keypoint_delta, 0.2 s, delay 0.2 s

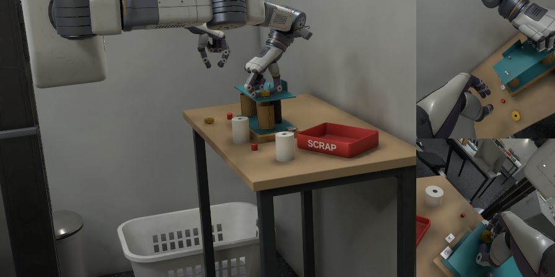R 120 426 1827, 0 100 0, -88 0 -47, 19, tips 17 23 107, 17 70 108, 6 43 74, -10 40 66, -21 39 59. L -9 359 2037, 0 100 0, -97 0 -23, 21, tips 14 -29 124, 23 -65 125, 6 -65 125, -10 -40 66, -22 -39 60. Base. Camera 540, -2 28 96, 100 8 0

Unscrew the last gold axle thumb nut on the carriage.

R503500500504501463495501538t500500501i500500500m500500500l500500500 L500500500496499498504499500t500500500i500500500m500500500l500500500 B500500500
